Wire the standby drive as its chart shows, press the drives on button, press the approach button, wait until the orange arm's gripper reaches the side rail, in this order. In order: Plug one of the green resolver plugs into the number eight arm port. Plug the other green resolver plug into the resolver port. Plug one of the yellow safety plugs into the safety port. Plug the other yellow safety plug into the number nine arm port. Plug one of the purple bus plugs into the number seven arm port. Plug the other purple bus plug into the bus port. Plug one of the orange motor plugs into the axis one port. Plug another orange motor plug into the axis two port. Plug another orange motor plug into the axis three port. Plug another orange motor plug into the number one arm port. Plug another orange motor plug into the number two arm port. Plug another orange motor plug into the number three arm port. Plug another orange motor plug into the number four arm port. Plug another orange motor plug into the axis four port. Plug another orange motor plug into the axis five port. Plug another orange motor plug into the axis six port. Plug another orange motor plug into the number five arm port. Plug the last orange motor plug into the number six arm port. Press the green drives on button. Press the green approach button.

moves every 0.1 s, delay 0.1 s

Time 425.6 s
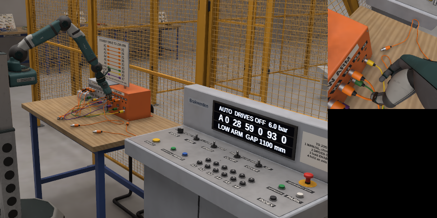C516 R398698999498577563553555435017t515525624i515570626m506543573e337569976

R445520493500489490500
R445520493500489490500
R445520493500488489500
R446519494500488489500
R446520494500488489500
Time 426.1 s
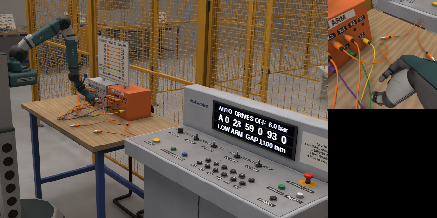C516 R368709999500578563575542449016t515525624i515569626m506543574e336570980

R446520494500488489500
R446520494500488488500
R445520494500487488500
R445520494500486488500
R445521494501485488500
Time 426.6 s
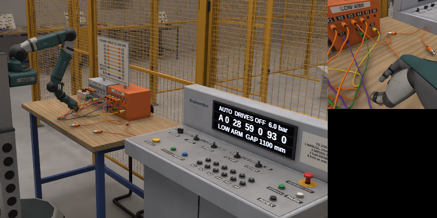C516 R339719999502578562592523469016t515525624i515569626m506543574e342593991

R449520495501486489500
R468512497501491493500
R489505499
hold
R500501501
